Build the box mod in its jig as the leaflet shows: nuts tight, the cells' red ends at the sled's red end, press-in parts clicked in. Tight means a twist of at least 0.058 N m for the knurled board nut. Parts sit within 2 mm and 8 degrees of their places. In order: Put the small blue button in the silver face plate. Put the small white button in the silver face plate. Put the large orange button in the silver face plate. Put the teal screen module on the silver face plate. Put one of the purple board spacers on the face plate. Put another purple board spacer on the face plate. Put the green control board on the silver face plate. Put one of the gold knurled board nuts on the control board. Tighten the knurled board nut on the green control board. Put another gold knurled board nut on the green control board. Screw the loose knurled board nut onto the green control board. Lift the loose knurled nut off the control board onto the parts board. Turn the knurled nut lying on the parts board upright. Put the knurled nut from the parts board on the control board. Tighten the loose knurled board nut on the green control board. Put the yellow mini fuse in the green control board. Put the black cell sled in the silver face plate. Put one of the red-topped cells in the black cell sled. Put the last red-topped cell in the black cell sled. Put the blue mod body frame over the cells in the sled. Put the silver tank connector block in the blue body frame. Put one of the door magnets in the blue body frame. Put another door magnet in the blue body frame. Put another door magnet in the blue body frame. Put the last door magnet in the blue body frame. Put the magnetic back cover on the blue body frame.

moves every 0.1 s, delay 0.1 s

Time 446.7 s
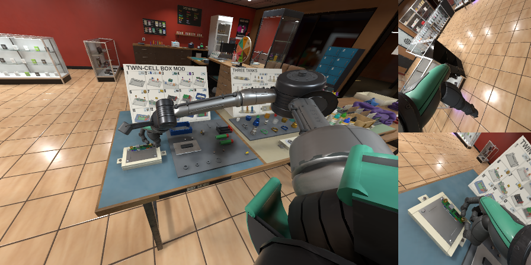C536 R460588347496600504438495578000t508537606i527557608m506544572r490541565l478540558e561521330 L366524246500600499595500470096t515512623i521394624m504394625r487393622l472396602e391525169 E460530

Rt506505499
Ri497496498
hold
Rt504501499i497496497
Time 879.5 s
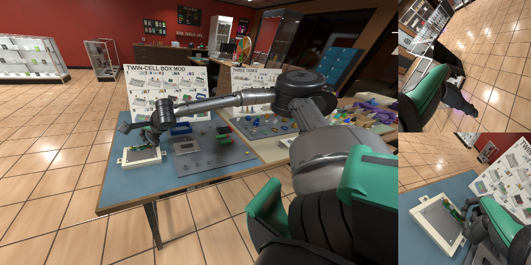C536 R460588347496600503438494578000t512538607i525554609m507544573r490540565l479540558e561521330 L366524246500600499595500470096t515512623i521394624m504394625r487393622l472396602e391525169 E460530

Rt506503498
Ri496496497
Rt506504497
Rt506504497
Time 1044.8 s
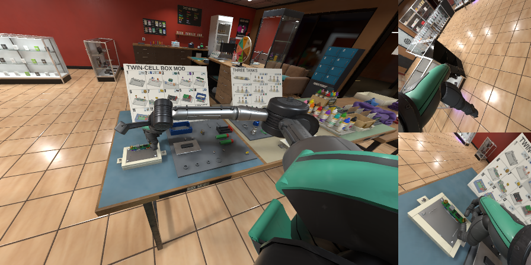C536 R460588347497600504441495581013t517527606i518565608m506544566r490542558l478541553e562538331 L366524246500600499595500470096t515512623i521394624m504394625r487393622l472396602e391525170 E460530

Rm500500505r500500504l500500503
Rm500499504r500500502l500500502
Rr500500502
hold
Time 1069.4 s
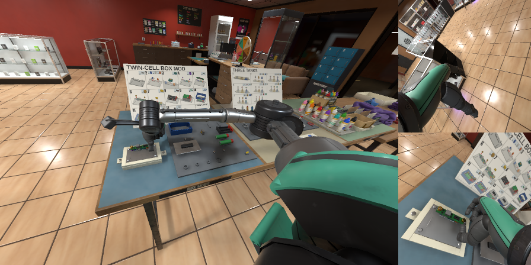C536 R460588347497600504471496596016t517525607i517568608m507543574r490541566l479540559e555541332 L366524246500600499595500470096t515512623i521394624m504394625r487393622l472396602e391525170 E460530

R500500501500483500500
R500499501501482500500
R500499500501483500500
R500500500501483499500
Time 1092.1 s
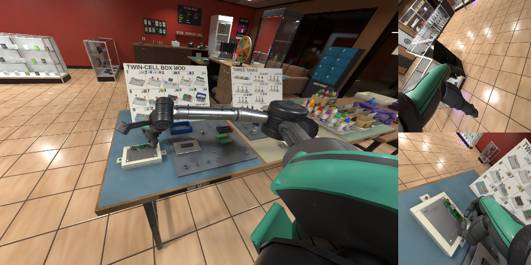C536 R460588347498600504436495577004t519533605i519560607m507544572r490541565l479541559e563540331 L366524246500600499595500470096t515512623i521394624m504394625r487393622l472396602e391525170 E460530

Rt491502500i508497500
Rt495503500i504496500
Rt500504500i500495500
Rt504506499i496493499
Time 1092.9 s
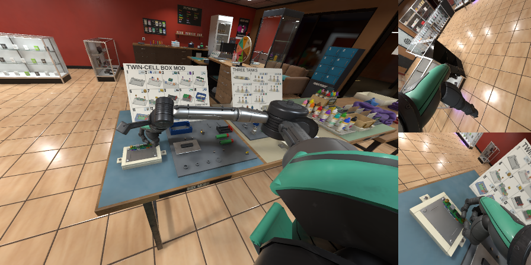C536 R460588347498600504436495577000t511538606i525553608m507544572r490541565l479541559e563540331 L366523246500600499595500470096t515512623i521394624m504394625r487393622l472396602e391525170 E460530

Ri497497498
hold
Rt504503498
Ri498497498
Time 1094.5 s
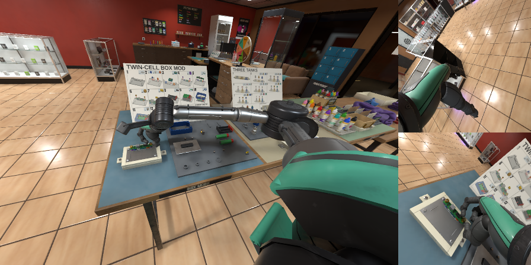C536 R460588347498600504436495577000t508536606i527556608m507544572r490541565l479541559e563540331 L366523246500600499595500470096t515512623i521394624m504394625r487393622l472396602e391525170 E460530

Rt505504499
Ri498496498
hold
hold
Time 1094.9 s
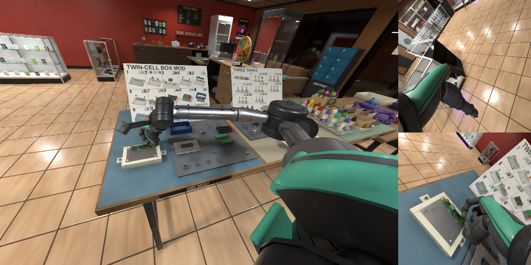C536 R460587347498600504436495577000t510538606i524554608m507544572r490541565l479541559e563540331 L366523246500600499595500470096t515512623i521394624m504394625r487393622l472396602e391525170 E460530

hold
Ri498497498
hold
hold
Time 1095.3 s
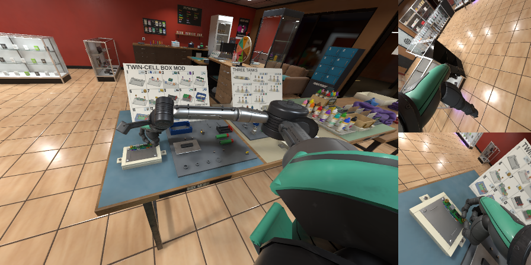C536 R460587347498600504436495577000t511538606i524554608m507544572r490541565l479541559e563540331 L366523246500600499595500470096t515512623i521394624m504394625r487393622l472396602e391525170 E460530

hold
hold
Rt500500499i502500499
Rt498498499i504503499
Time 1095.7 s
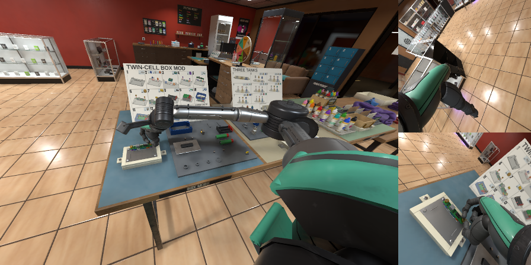C536 R460587347498600504436495577000t511538606i523555608m507544572r490541565l479541559e563540331 L366523246500600499595500470096t515512623i521394624m504394625r487393622l472396602e391525170 E460530

Rt498497500
Rt500497500i500504500
Rt504497500i495504500
Rt507498500i493503500
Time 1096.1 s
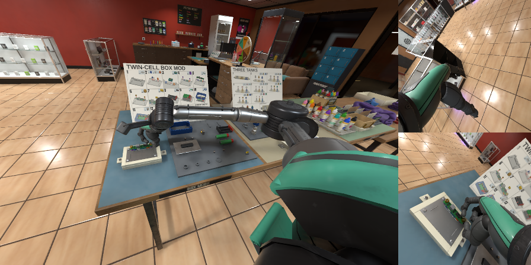C536 R460588347498600504436495577001t510535605i526558607m507544572r490541565l479541559e563540331 L366523246500600499595500470096t515512623i521394624m504394625r487393622l472396602e391525170 E460530

Rt501500500i499500500
Rt499500500i501500500
Rt501498501i498502501m500499502r500499501l500499500
Rt504497501i495503500
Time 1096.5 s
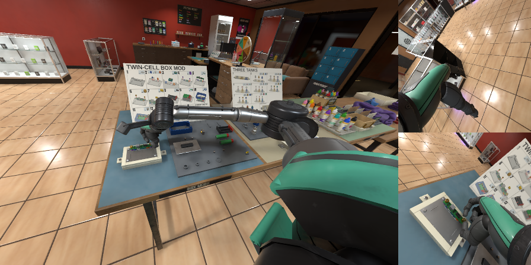C536 R460588347498600504436495577003t513534605i523560607m507544572r490541565l479541559e563540331 L366523246500600499595500470096t515512623i521394624m504394625r487393622l472396602e391525170 E460530

Rt504498501i496501500
R501501500i498500500l500499501
hold
hold
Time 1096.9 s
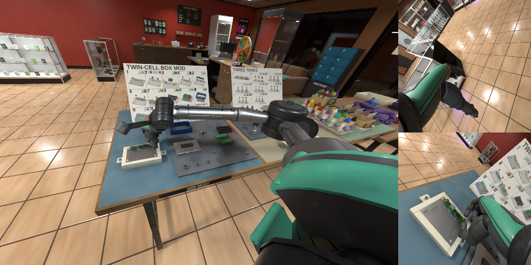C536 R460588347498600504436495577006t517532606i518562608m507543574r490540566l478539559e563540331 L366523246500600499595500470096t515512623i521394624m504394625r487393622l472396602e391525170 E460530

R500500499
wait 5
Rt500503500i500496500
Rt500505500i500495500
Ri500495500
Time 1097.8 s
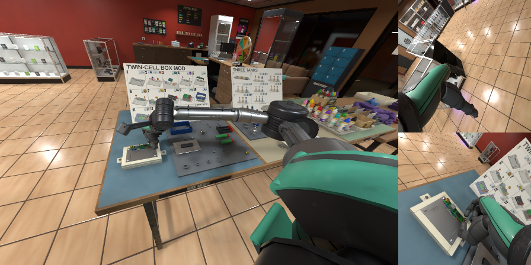C536 R460588347498600504436495577005t517532607i518561608m507543574r490540566l478539560e563541331 L366523246500600499595500470096t515512623i521394624m504394625r487393622l472396602e391525170 E460530

Ri501495500
Rt500498499i500499499
Rt501500498i501497497m500500498r500500498l501500498
Rm500500497r500500497
Rt501502499i501496498m500500497l501501497
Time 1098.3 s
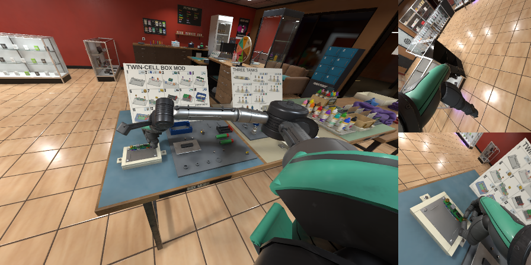C536 R460588347498600504436495577000t518535605i519557607m507543572r491540564l479539558e563541331 L366524246500600499595500470096t515512623i521394624m504394625r487393622l472396602e391525170 E460530

Rm500500497r500500497
Rm500500497r500500497l500500498
Rt500502499i500497499m500500497l500500498
Rm500500497r499500497l500500498
Rm500500497r499501498l500501498
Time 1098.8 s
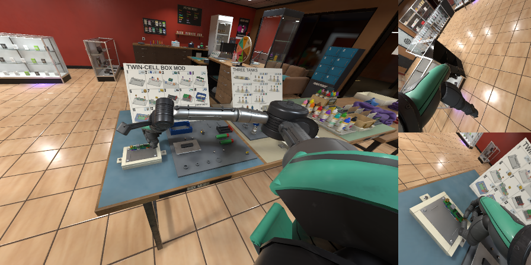C536 R460588347498600504436495577000t518535605i519556607m507543568r491540561l479540555e563541331 L366524246500600499595500470096t515512623i521394624m504394625r487393622l472396602e391525170 E460530

Rm500501498
Rr500501499l500501499
Rr500501499
hold
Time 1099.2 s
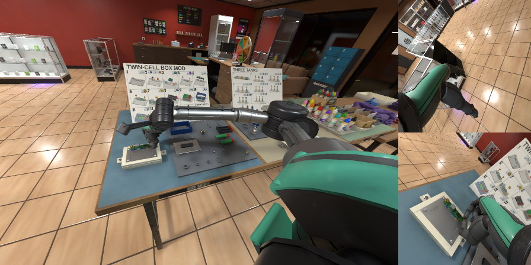C536 R460588347498600504436495577000t518536605i519556607m507544566r490541559l478541553e563541331 L366524246500600499595500470096t515512623i521394624m504394625r487393622l472396602e391525170 E460530

Rr500501499
Rt500501500
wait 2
Rt500503499m500500501r500500501l500500501
Rt500499499i500503500m500500502r500500502
Rt500498500i500505500m500500503l500500502
Rt498498500i503504500m500500503r500499502l500499502
Rt495499500i506501500r500499502l501499502
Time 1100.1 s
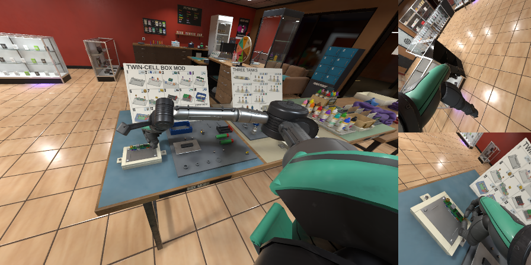C536 R460588347498600504436495577003t518535605i519560607m507544568r490542560l478541555e563541331 L366523246500600499595500470096t515512623i521394624m504394625r487393622l472396602e391525170 E460530

Rt492501500i508498500m500500502r500500502l501500502
Rt492501500i507497500m500500502r500500502
Rt496502500i503496499
Rt501504500i498494499r500500501l500500501
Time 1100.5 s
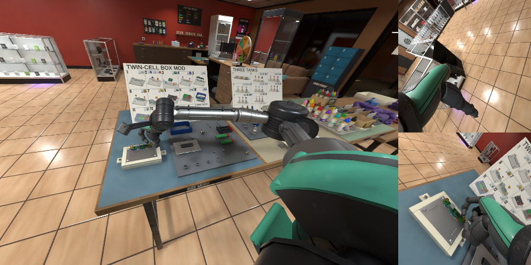C536 R461588347498600504437495577001t509535605i528559608m507544571r490541563l479541557e563541331 L366523246500600499595500470096t515512623i521394624m504394625r487393622l472396602e391525170 E460530

Rt504506499i495492498m500500501r500500501
Rt505505499
Rl500500501
Rt504502499i498497498m500500501
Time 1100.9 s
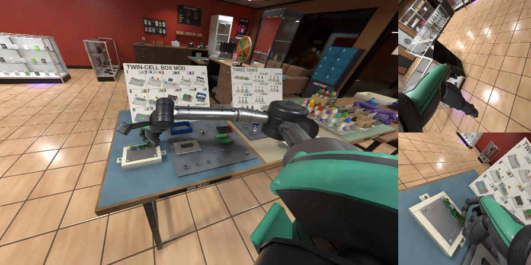C536 R460588347498600504436495577000t511539605i525554608m507544572r490541564l478540558e563541331 L366523246500600499595500470096t515512623i521394624m504394625r487393622l472396602e391525170 E460530

Rt505502499i497497498r500500501
hold
Rt506502498i497497498
Rt506502498i497497498
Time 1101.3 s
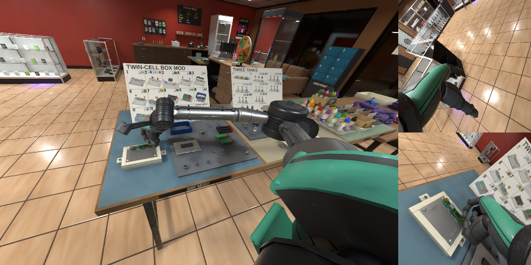C536 R460588347498600504436495577000t512538605i522556608m507544573r490541564l478540558e563541331 L366523246500600499595500470096t515512623i521394624m504394625r487393622l472396602e391525169 E460530

Rt507503498
hold
Rt503499500i499500500
Rt503498500i499503500
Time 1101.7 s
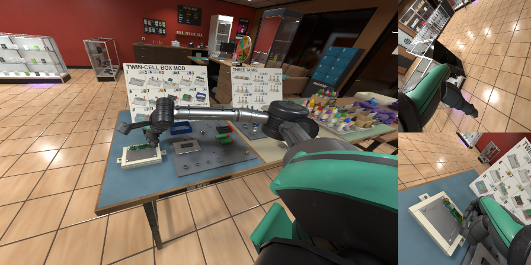C536 R460588347498600504436495577000t517537605i519556608m507544573r490541564l478540558e563541331 L366523246500600499595500470096t515512623i521394624m504394625r487393622l472396602e391525169 E460530

Rt502497500i499505500
Rt500497500i501504500
Rt495499500i504502500
Rt491500500i507499500
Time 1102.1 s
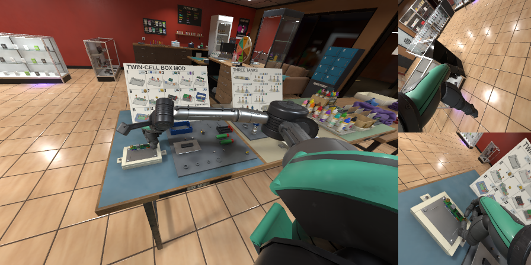C536 R460588347498600504436495577004t519534605i519561608m507544573r490541564l478540558e563541331 L366524246500600499595500470096t515512623i521394624m504394625r487393622l472396602e391525170 E460530

Rt490502500i508497500
Rt494502500i505496499
Rt499504500i500494499
Rt503506499i496492498
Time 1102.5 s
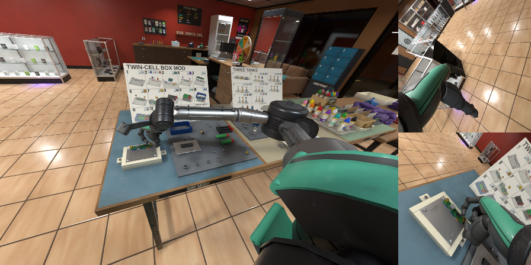C536 R460588347498600504436495577002t509535605i528559608m507544573r490541564l478540558e563541331 L366523246500600499595500470096t515512623i521394624m504394625r487393622l472396602e391525170 E460530

Rt505506498i495491497
Rt505504499
Ri497493497
Rt504502499i497497498
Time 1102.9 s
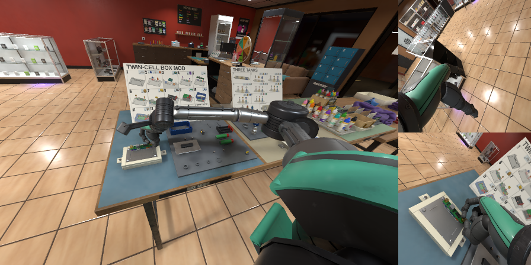C536 R460588347498600504436495577000t511539605i525554608m507544573r490541564l478540558e563541331 L366523246500600499595500470096t515512623i521394624m504394625r487393622l472396602e391525169 E460530

Rt505502499
Rt506501498i496497497
Rt507502499i497497498
Rt507502498
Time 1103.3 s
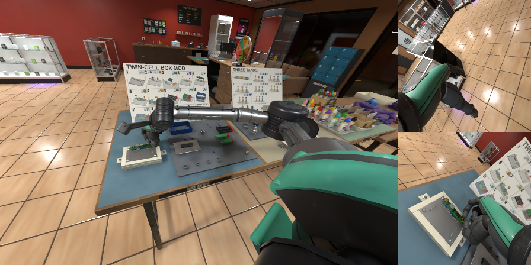C536 R460588347498600504436495577000t513537605i520556608m507544573r490541564l478540558e563540331 L366523246500600499595500470096t515512623i521394624m504394625r487393622l472396602e391525169 E460530

Rt506503498
Rt505504498i500496498
Rt503498500i499502500
Rt503497500i499505500
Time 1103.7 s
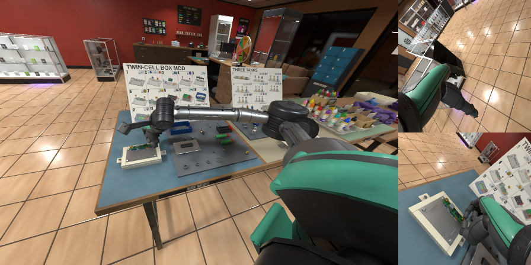C536 R460588347498600504436495577000t517537605i519556608m507544573r490541564l478540558e563540331 L366523246500600499595500470096t515512623i521394624m504394625r487393622l472396602e391525169 E460530

Rt501497500
Rt497498500i502503500
Rt492500500i506500500
Rt490501500i508497499
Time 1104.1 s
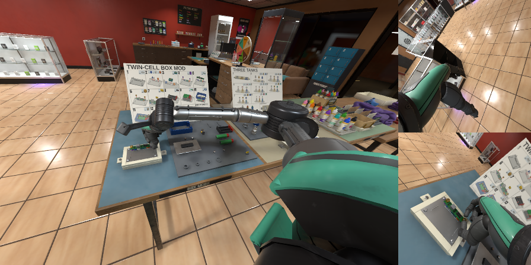C536 R460588347498600504436495577004t516534605i521561608m507544573r490541564l478540558e563541331 L366524246500600499595500470096t515512623i521394624m504394625r487393622l472396602e391525170 E460530

Rt492502500i507496499
Rt497503500i502495499
Rt502505500i498494499
Rt505506499i496492498
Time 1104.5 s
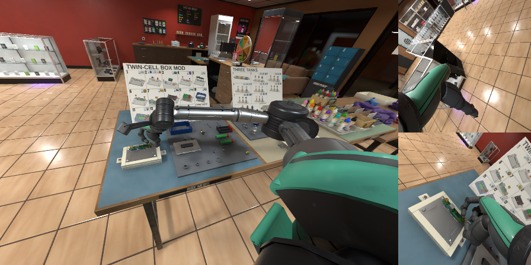C536 R460588347498600504436495577000t509537605i527556607m507544573r490541564l478540558e563541331 L366523246500600499595500470096t515512623i521394624m504394625r487393622l472396602e391525169 E460530

Rt505504499i496494498
hold
Rt504502499i497497498
Rt505502499
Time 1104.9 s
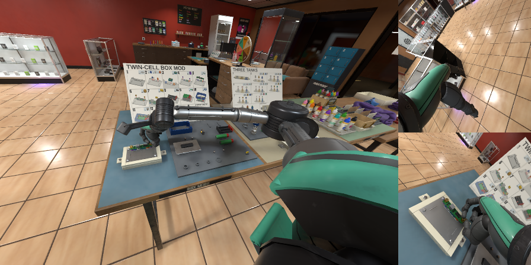C536 R460588347498600504436495577000t511539605i524555608m507544573r490541564l478540558e563541331 L366523246500600499595500470096t515512623i521394624m504394625r487393622l472396602e391525169 E460530

Rt506502498i497497498
Rt506502498i497497498
Rt506503498i497496498
Rt505503498
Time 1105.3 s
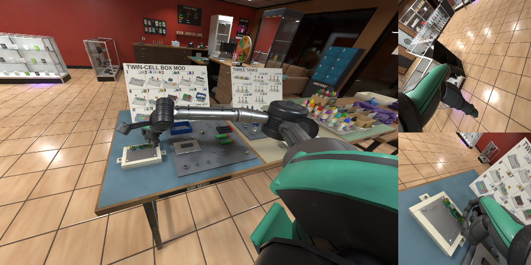C536 R460588347498600504436495577000t514537605i521556608m507544573r490541564l478540558e563541331 L366523246500600499595500470096t515512623i521394624m504394625r487393622l472396602e391525169 E460530

Rt505504498i499496498
Rt503499500i499501500
Rt503498499i499504499
Rt502497499i499505499
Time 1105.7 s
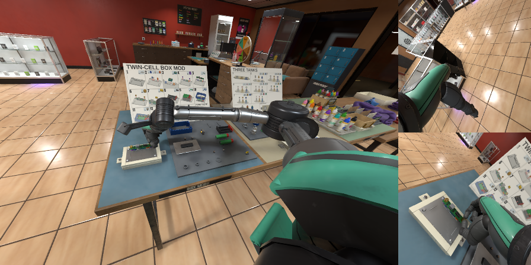C536 R460588347498600504436495577000t518536605i518557608m507544573r490541564l478540558e563541331 L366523246500600499595500470096t515512623i521394624m504394625r487393622l472396602e391525170 E460530

Rt499497500i501504500
Rt494499500i505501500
Rt491501500i508498500
Rt491502500i508496500
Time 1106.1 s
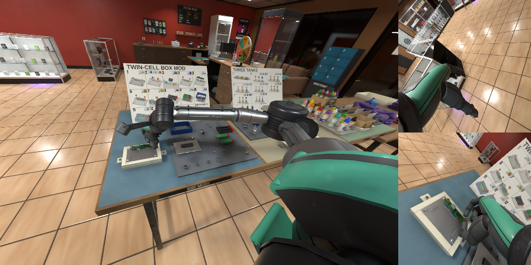C536 R460588347498600504436495577004t515534605i522561608m507544573r490541564l478540558e563541331 L366524246500600499595500470096t515512623i521394624m504394625r487393622l472396602e391525170 E460530

Rt495502501i504496500
Rt500504500i500494499
Rt504506499i496493498
Rt505506499i496493498
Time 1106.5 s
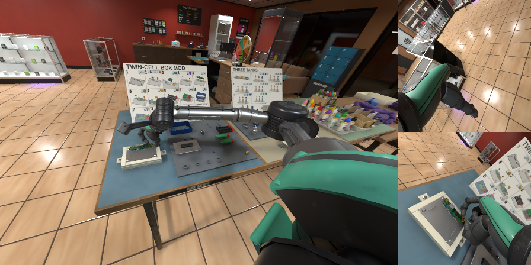C536 R460588347498600504437495577000t510537605i527556608m507544573r490541564l478540558e563541331 L366523246500600499595500470096t515512623i521394624m504394625r487393622l472396602e391525169 E460530

Rt504503499
Ri498497498
Rt505502499i497497498
Ri496497498
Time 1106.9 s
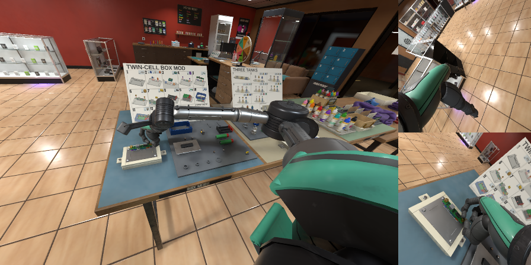C536 R460588347498600504436495577000t511539605i524555608m507544573r490541564l478540558e563541331 L366523246500600499595500470096t515512623i521394624m504394625r487393622l472396602e391525169 E460530

Rt506502499
Rt507502498i497497498
hold
Rt506503498i498496498
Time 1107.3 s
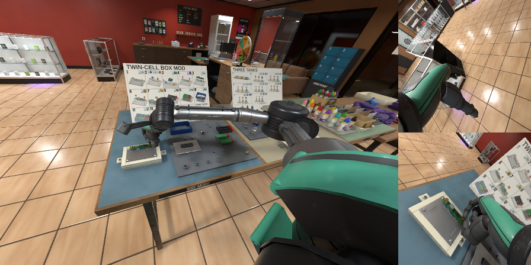C536 R461588347498600504436495577000t515537606i520556608m507544573r490541564l478540558e563540331 L366523246500600499595500470096t515512623i521394624m504394625r487393622l472396602e391525169 E460530

Rt505504498
Rt503498500i499503500
Rt502497500i499505500
Ri500505500
